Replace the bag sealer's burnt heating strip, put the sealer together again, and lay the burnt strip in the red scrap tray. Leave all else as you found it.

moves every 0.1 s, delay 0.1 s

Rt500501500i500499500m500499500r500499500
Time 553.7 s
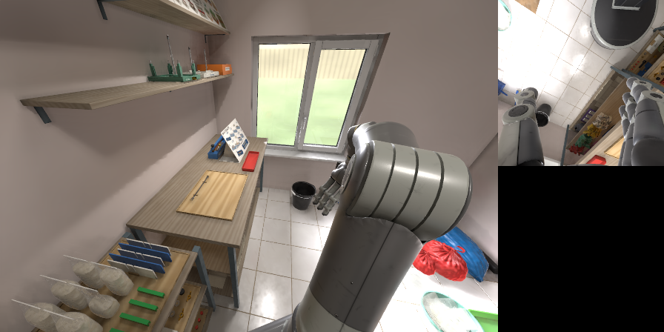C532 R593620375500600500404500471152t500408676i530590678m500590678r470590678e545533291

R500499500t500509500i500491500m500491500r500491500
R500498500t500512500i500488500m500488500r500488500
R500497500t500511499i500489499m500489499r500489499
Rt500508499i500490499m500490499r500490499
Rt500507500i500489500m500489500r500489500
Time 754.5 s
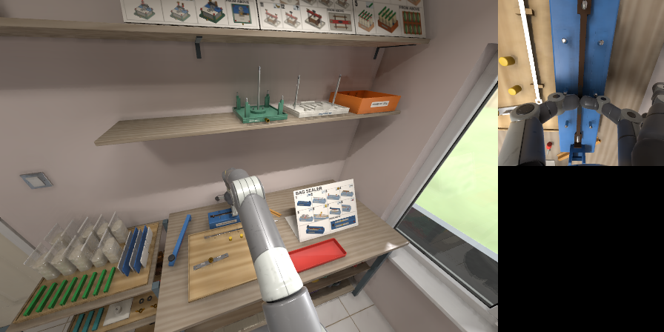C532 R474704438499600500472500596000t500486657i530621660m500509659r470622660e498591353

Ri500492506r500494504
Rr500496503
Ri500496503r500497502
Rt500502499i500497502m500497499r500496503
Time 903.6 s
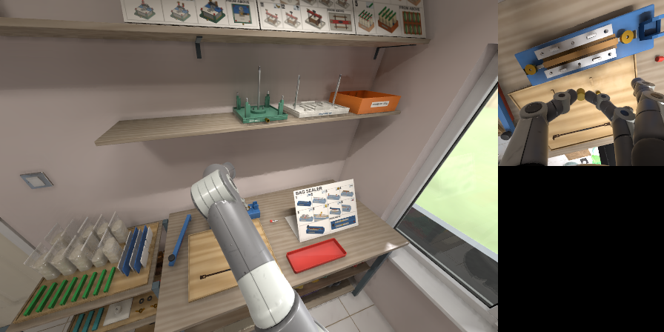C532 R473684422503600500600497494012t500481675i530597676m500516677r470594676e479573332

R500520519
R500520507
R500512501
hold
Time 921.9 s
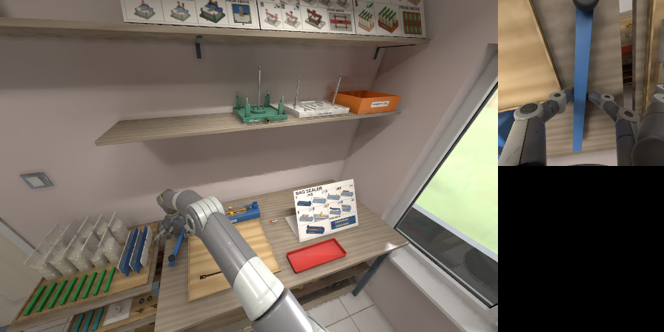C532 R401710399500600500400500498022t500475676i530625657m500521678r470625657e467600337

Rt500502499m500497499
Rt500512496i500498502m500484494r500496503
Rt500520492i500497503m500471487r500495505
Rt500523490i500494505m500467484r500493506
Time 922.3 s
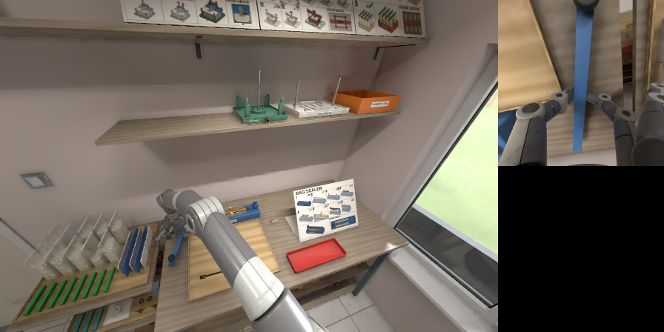C532 R401711399500600500400500498017t500477675i530620661m500518677r470622659e467600337

Ri500492506m500468484r500492506
Ri500492506r500492506
Ri500494504r500492505
Ri500494504r500492505
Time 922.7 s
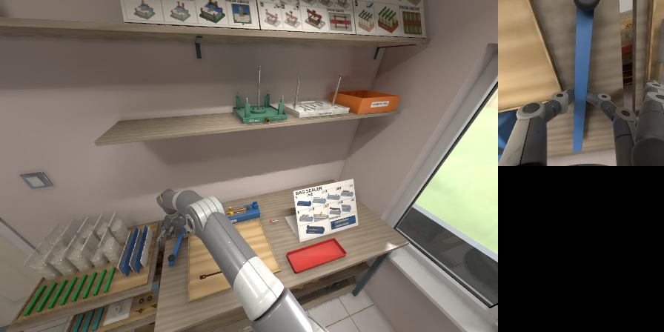C532 R401711399500600500400500498015t500478675i530612667m500517677r470613666e467600337

R500498500i500494504r500492505
R500494500i500494504r500492505
R500488500r500492505
R501482500i500498501r500492504
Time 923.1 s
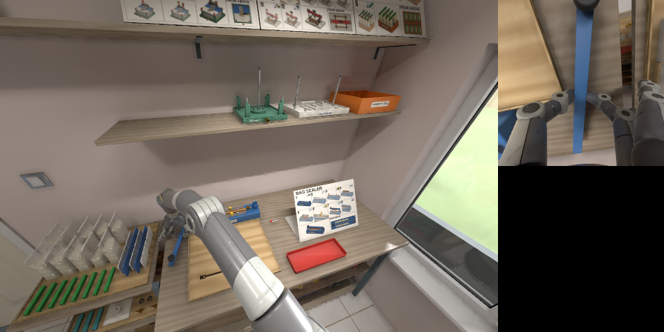C532 R401709399500600500400500498015t500478675i530605672m500517677r470603672e467599337

R501478500
R500479500
R500481500i500498501r500497501
R500489500
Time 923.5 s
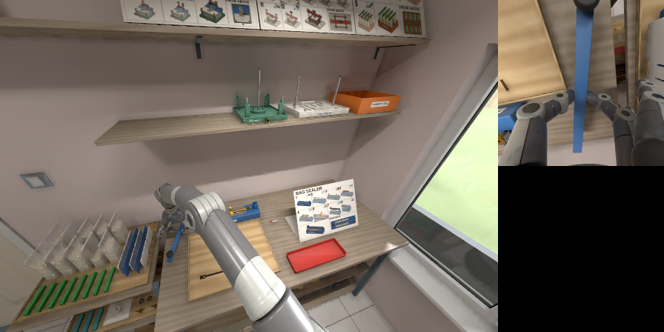C532 R401701399500600500400500498015t500478675i530604673m500517677r470597675e468594336

hold
hold
R501482500500501499500i500498501
R504465501500502499500
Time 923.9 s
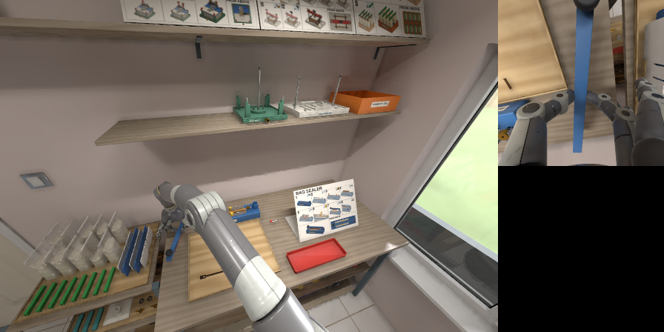C532 R402698399500600500400500499015t500478675i530602674m500517677r470595676e468593336

R510457505500505500500
R518459510500509500500
R527465515500513501500
R536473518499518501500
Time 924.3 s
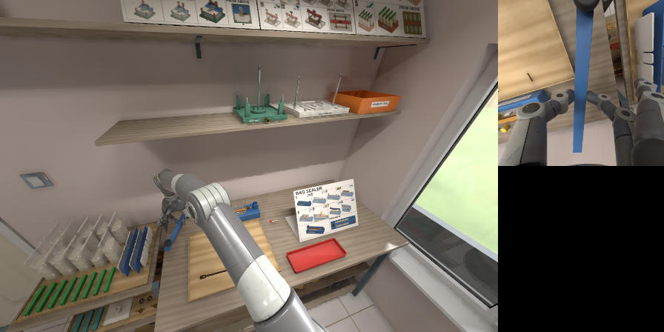C532 R409679403500600501401499512015t500478675i530601674m500517677r470595676e474581334

R543484522499521500500
R546492524499523500500
R547497524499524500500
R548498525500523500500
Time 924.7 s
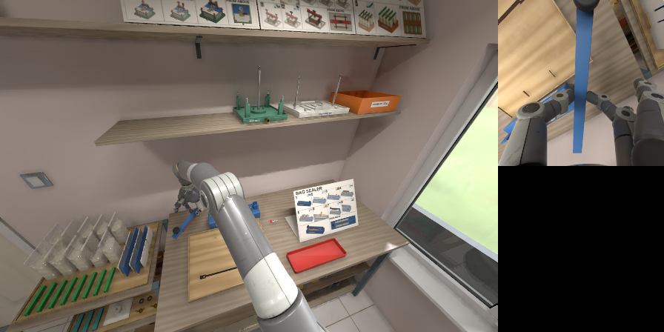C532 R426675412499600500409499541015t500478675i530600674m500517677r470595676e481576336

R548499525500523500500
R548499525500524500500
R547498525500523501500
R548498525500523501500
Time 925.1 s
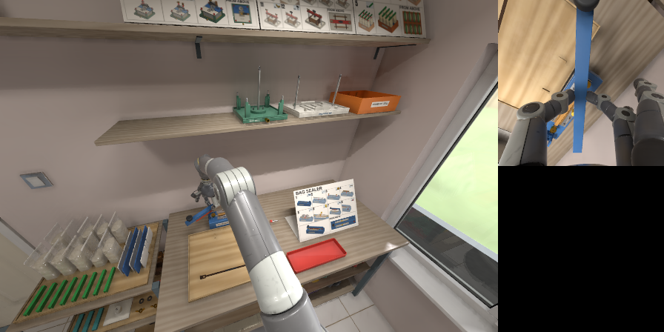C532 R448675424498600500430499572015t500478675i530600674m500517677r470595676e489574339

R548499525501524500500
R546501523501523500500
R541506521501520500500
R533512517500516501500
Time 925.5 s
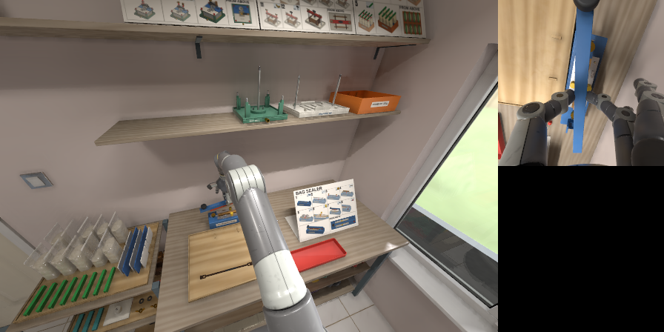C532 R468675434498600502460498592015t500478675i530600674m500517677r470595676e497574343

R519519510500509500500
R506520503501503500500
R500512500
R500503499
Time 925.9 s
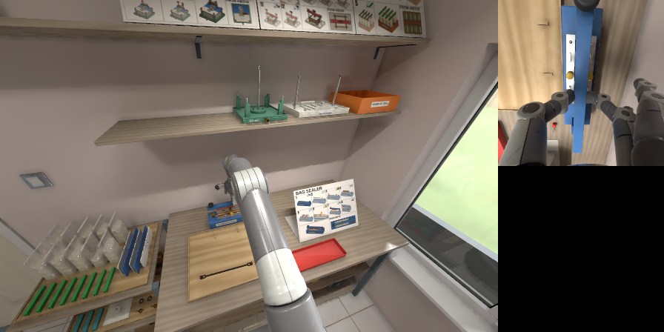C532 R476683438498600502472497596015t500478675i530600674m500517677r470595676e500579347

R500499499500500500500
hold
hold
hold
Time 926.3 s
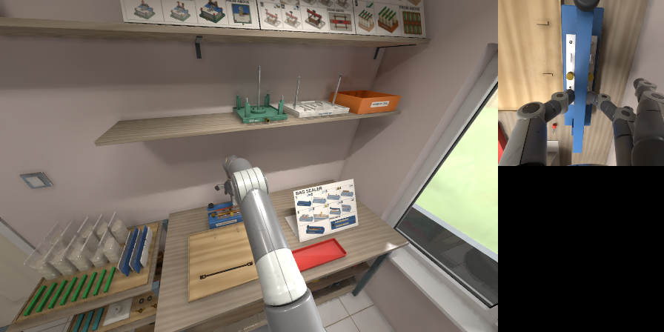C532 R475684438498600502472497596015t500478675i530600674m500517677r470595676e500579347

R501500500499500500500
R501502500
R500503501499500500500
R500502501
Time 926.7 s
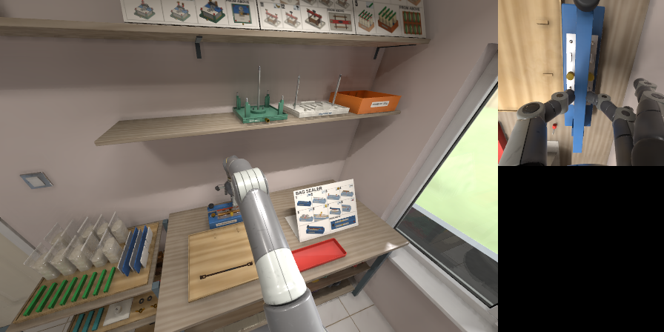C532 R476685438498600501472498596015t500478675i530600674m500517677r470595676e500580348

R500502499
R501502498
R500501499
R500502500
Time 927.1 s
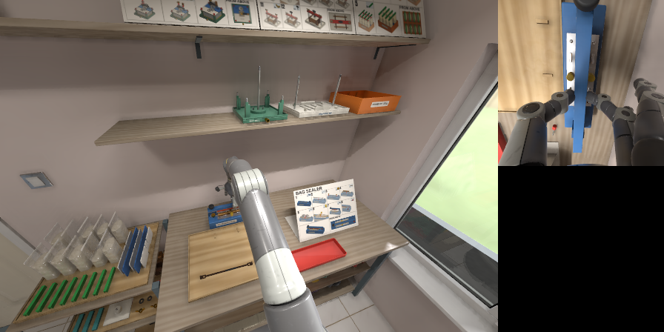C532 R476686438498600501472499596015t500478675i530600674m500517677r470595676e500581348

hold
hold
R500498500
hold
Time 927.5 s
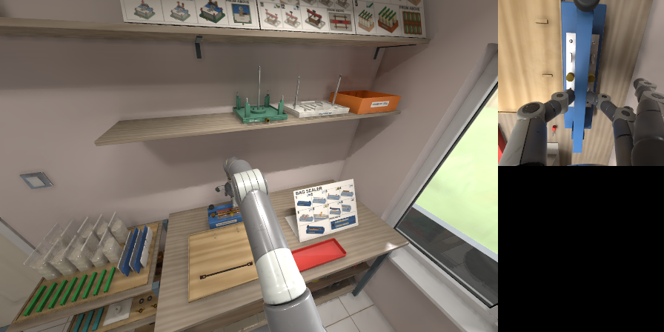C532 R476687438498600501472499596015t500478675i530600674m500517677r470595676e500581348

hold
R500503500
R500508500
R500510500
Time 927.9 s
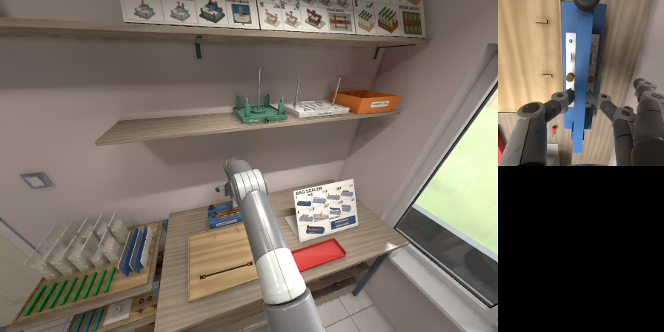C532 R476688438498600501472499596015t500478675i530600674m500517677r470595676e500581349

R500509500
R501508500
R501508500
hold
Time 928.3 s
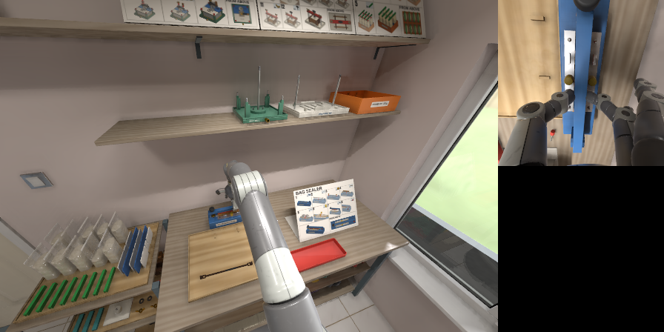C532 R476692438498600501472499596015t500478675i530600674m500517677r470595676e500584350

R500500500
R500500500
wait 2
R500501500t500511496m500483493
Rt500500499m500499500
Rt500498500m500501500
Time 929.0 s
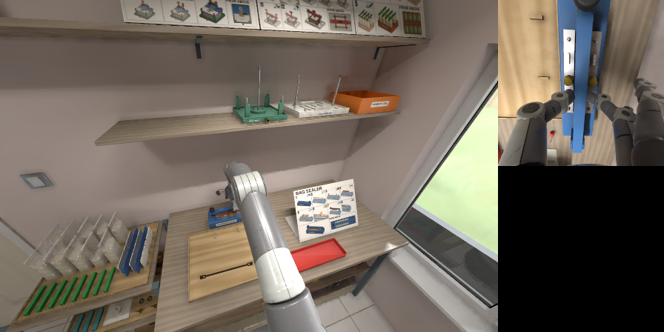C532 R476693439498600501472499596016t500478675i530600674m500517677r470595676e499584350

Rt500498500m500502500
Rt500497500m500503500
Rt500495500i500507496m500507500r500509496
Rt500494501i500514491m500507501r500519490
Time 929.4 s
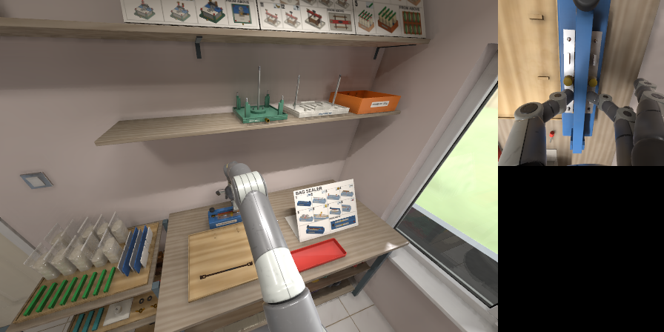C532 R476693438498600501472499596024t500474675i530602674m500521677r470596675e500584350

Rt500497501i500518487r500520488
Rm500503501r500516489
Ri500511491r500513490
Ri500507494r500509493
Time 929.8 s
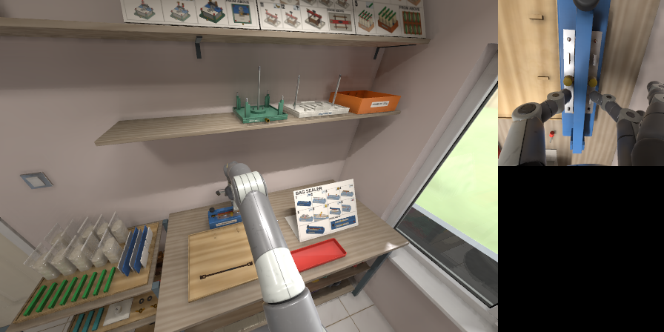C532 R476693438498600501472499596033t500471676i530618662m500527678r470617663e500584350

Ri500505496
Rr500502498
Rr500501499
R500494500r500501499
R500485500
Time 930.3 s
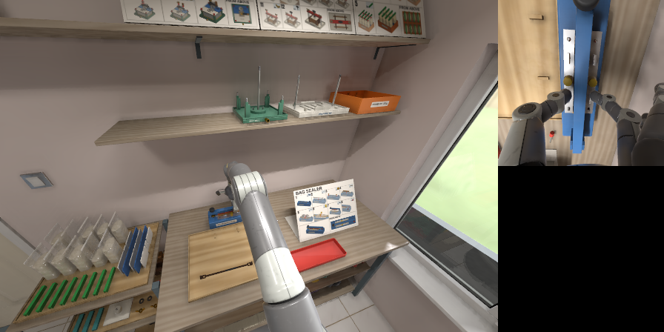C532 R476693438498600501472499596033t500471676i530624657m500527678r470624658e500584350

R500480500
R500482499
R500488500
R500495500
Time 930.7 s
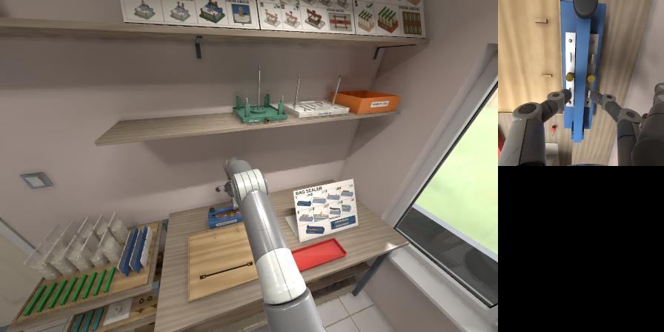C532 R476686438498600501471498596033t500471676i530624657m500527678r470624657e500581349

hold
hold
Rt500499500m500501500
Rt500490503m500510503
Rt500470507m500530506
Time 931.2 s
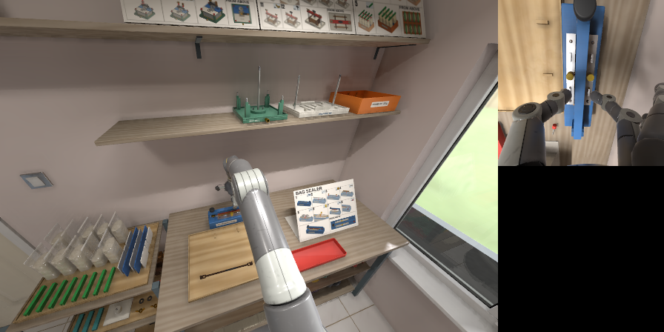C532 R476685438498600501472499596033t500471676i530624657m500527678r470624657e500580348

Rt500450504m500547503
Rt500448497m500547497
Rm500536494
Rt500480494
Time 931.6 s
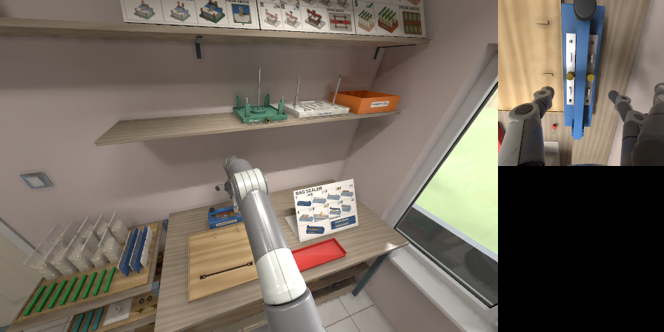C532 R476685438498600501472499596119t500428682i530624657m500571683r470624657e500580348

Rt500489496
hold
R502498500t500502499m500496500
R509487499500501499500t500511500m500488500e500492495
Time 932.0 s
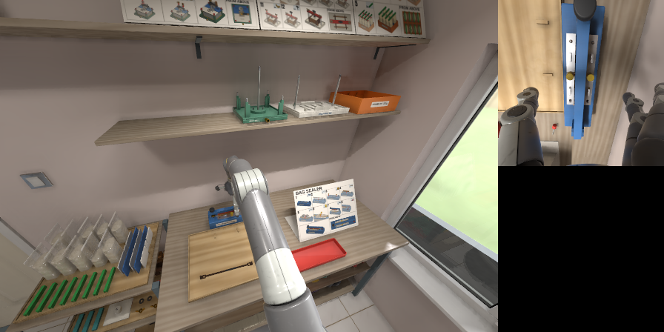C532 R476685438498600501472499596152t500408676i530624657m500590678r470624657e500581348

R518477497501502499500t500511500e503483491
R533482495502504498500t500510499m500490499
R548494493502505496500t500508499m500490499
R553500493501506496500t500507500m500489500
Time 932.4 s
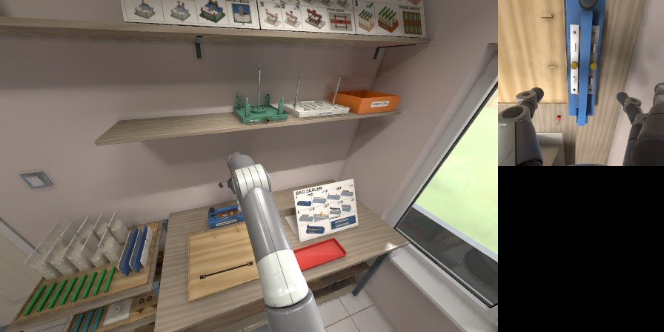C532 R484678438500600503475497597134t500420676i530624657m500577678r470624657e502574345

R552500493501506496500t500506500m500488500
R551501493502506496500t500507500m500488500
R550504493502505496500t500507500m500488500
R547511494501505496500t500508500m500488500
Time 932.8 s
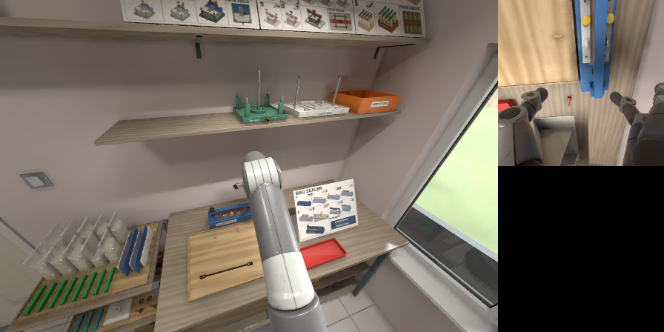C532 R508678434506600505484496599112t500428676i530624657m500563678r470624657e509566342

R543518495501505496500t500508499m500488500
R535525495501504497500t500509500m500488496
R528529496501503498500t500509500m500488491
R521532497501502498500t500510500m500487484
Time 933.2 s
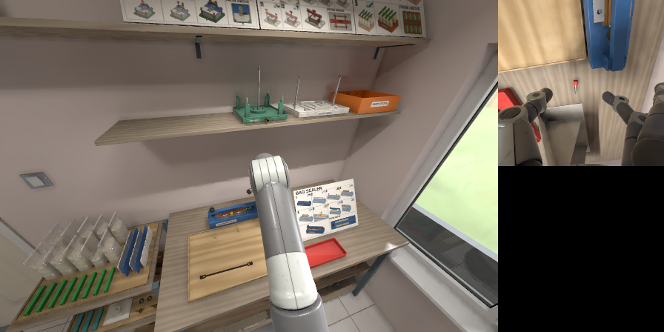C532 R527686432511599506490495599088t500436676i530624657m500548677r470624657e514566343

R514535498t500510500m500488486
R508535499500501499500t500510500m500490492
R505534499t500511493m500490497
R502531500t500512489m500494499
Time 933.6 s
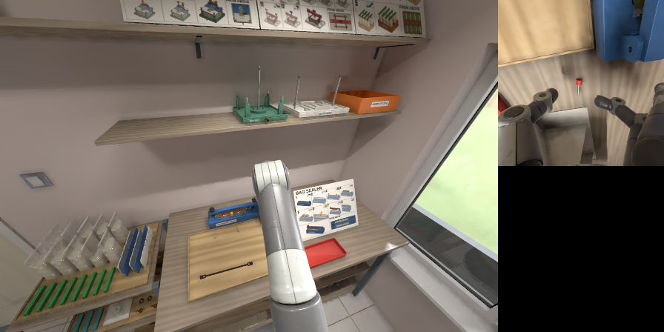C532 R534701431513599506493495600062t500447676i530624657m500532661r470624657e515573348

R500526500t500512484m500494499
R500514500501500500500t500513487m500496500
R500504500t500510492
Rt500507497
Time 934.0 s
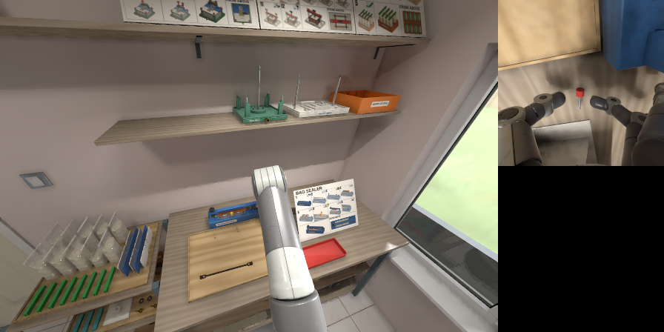C532 R534712431513599506493494600038t500463661i530624657m500524660r470624657e515580351

Rt500505500m500499500
Rt500504501
Rt500503500m500499499
Rt500505499i500497502m500495498r500498502
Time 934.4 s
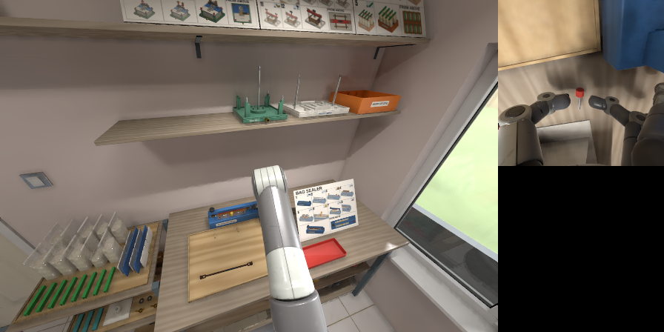C532 R534712431513599507493494600028t500471658i530624657m500523660r470624657e515579351

Rt500501500i500501500m500499500r500501500
R500501500t500503499i500498502m500496499r500497502
R500506500t500501500i500502499m500502501r500501499
R499511500r500502498
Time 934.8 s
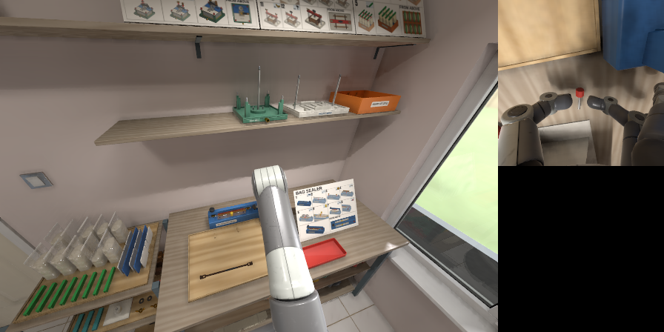C532 R534712431513599507493494600022t500474657i530623658m500520659r470621660e515580352

R500512501m500503501
R501512501
R501511500
R501510500
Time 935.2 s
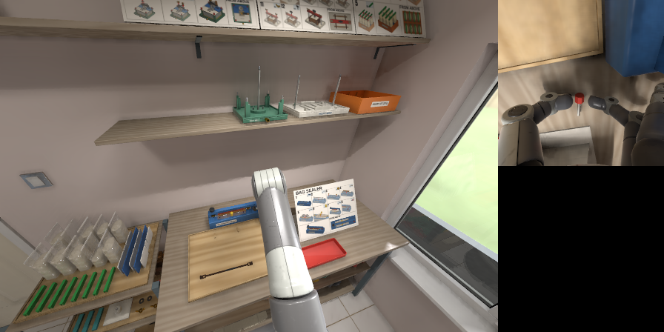C532 R534717431513599507493494600024t500475658i530625657m500522660r470623659e515583353

R501506500
hold
Rt500505501m500495500r500502498
hold
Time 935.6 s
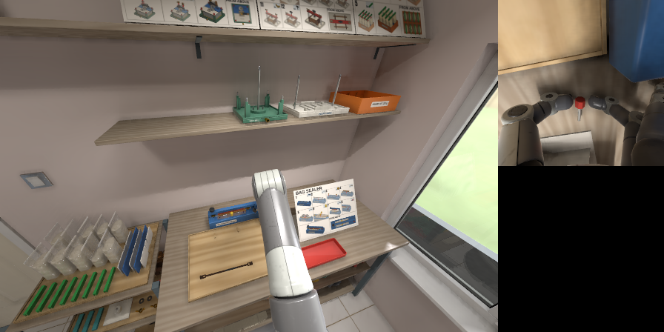C532 R535720431513599507493494600024t500475657i530625657m500522660r470623659e516585354

R500501501m500495500
Rt500503501m500495500
Rt500499501
Rt500500499i500499501m500496497r500501499
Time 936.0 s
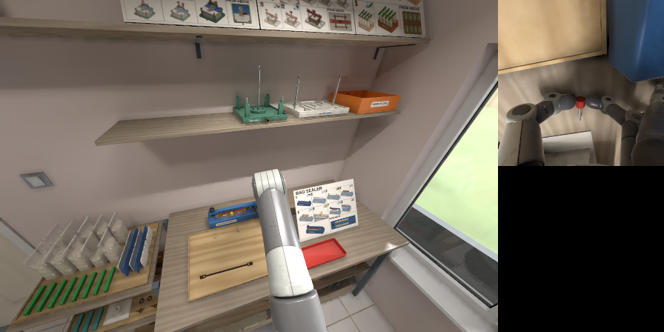C532 R535720431513599507493494600014t500479658i530625657m500517661r470622659e516585354

Rt500504497i500495504m500492494r500498502
Rt500507496i500491508m500488493r500494505
Rm500490495r500492506
Rt500508497i500492506m500489496r500492506
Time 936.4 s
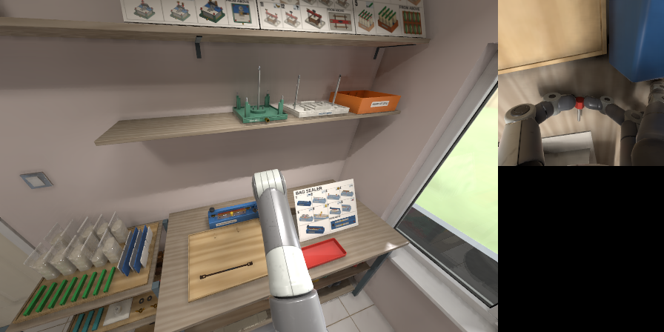C532 R535720431513599507493494600011t500480656i530619662m500514658r470617663e516585354

Ri500492506r500494504
Ri500492506r500498501
R500501499500500499500t500508497i500492505m500488494
hold
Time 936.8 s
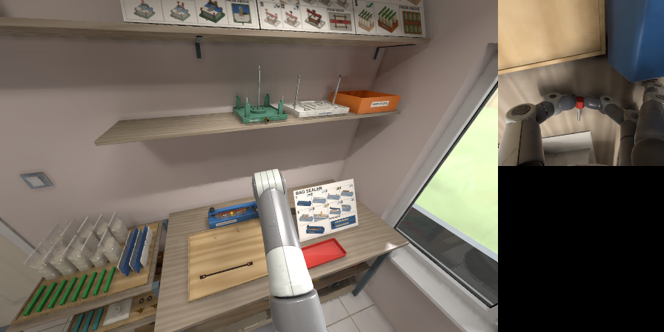C532 R535720432513599508493493600011t500480657i530614666m500515659r470605672e516585354

R500498499
R501492499i500492505r500504497
R501487499i500492505
R500482500t500506497i500492505m500490495
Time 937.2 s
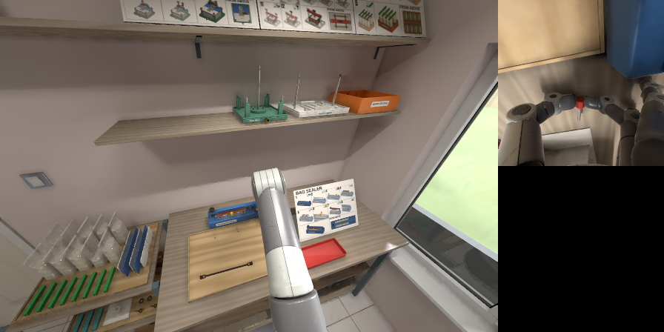C532 R535717431514599508493493600011t500481657i530607670m500515659r470603674e515583353

R500485500t500504498i500492504m500494497r500505497
R500493500t500503498m500495498
R500499500i500496502
Ri500496502
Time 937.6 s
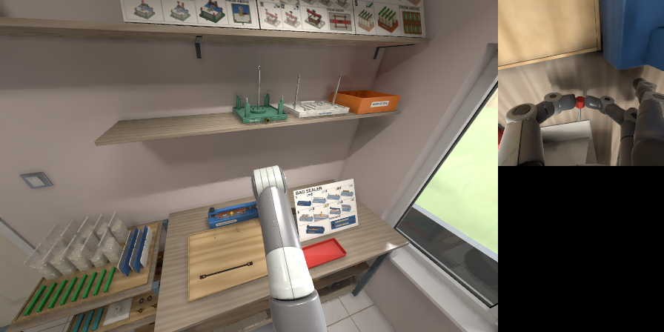C532 R535712431514599507493494600012t500480657i530598675m500515660r470606672e515580352

hold
R500491500
R500475500
R500462500500499500500
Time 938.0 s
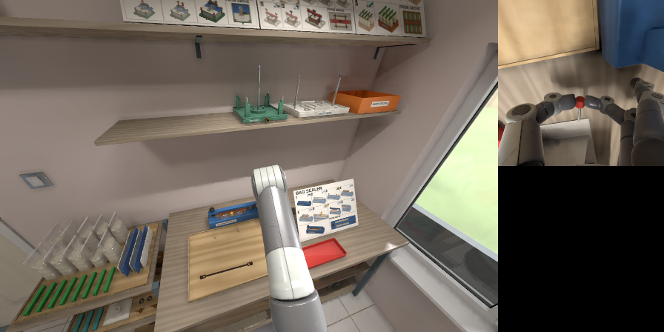C532 R535707431514599507493494600012t500480657i530595676m500515660r470606671e515577350

R499456499500498500500m500493497
R497457499501493501500t500505498m500492496
R494460499504484501500m500491496
R492467499506478502500t500506497m500490495
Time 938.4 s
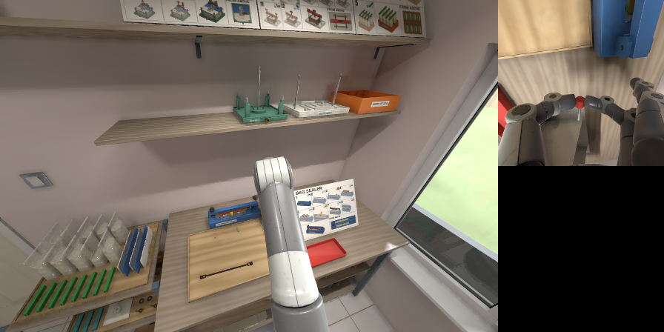C532 R534691431512599511484491598011t500480657i530595676m500515660r470606671e516568344

R491476499506475503500t500507496m500489494
R490485499506473503500t500508496m500487494
R490491499506472504500
R491494499506473505500t500508496
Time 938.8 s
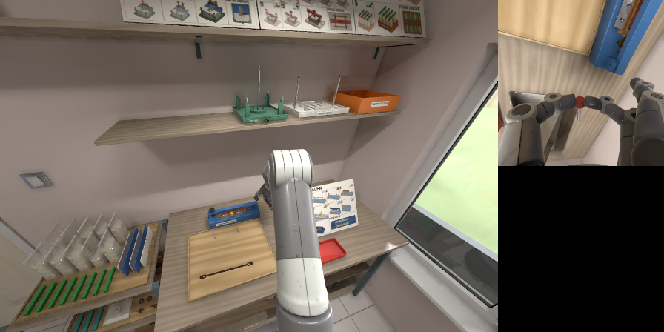C532 R529681431501597524447481583011t500481657i530595676m500515660r470606671e524557335

R492496499505473506500
R491498500504473507500
R491500500504473508500
R491502500504472508500
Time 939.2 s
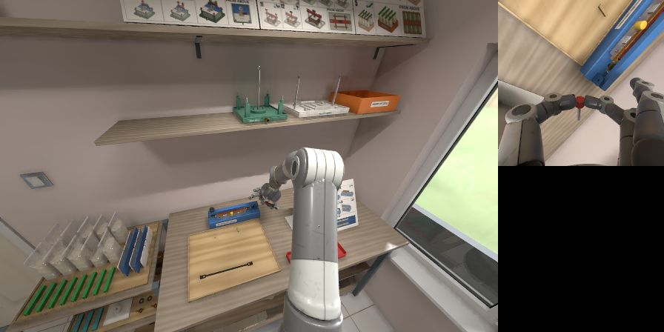C532 R524679431482595527420470552010t500481657i530595676m500514660r470606671e539555333

R491503501502473508500
R491505502501473509500
R491508501501473509500
R491512501500473509500
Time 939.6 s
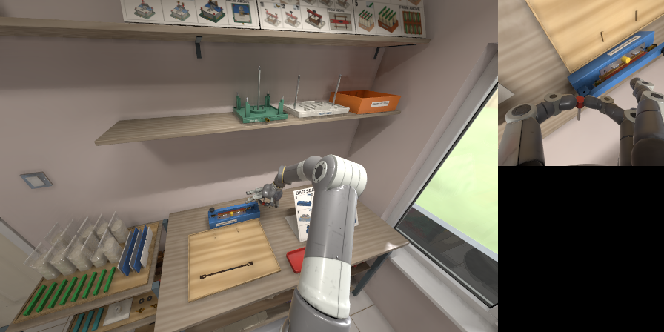C532 R520681431462591518410459513010t500481657i530595676m500514660r470606671e556562335

R490518502499474509500
R491524502499478507500
R494528501499483505500
R496529500499489503500
